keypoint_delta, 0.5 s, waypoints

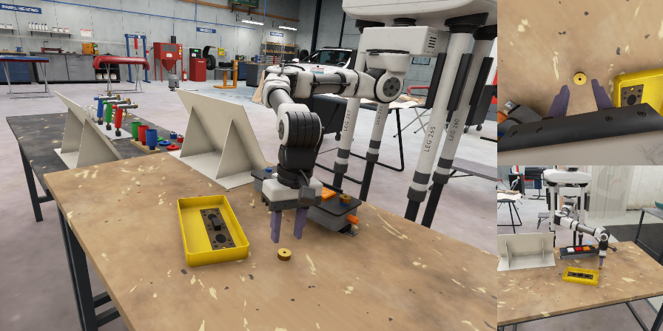R 101 348 524, 0 100 0, -94 0 -34, 42. Base. Camera 407, 2 36 93, 100 -6 0

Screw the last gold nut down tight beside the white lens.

R500544500 B500500500
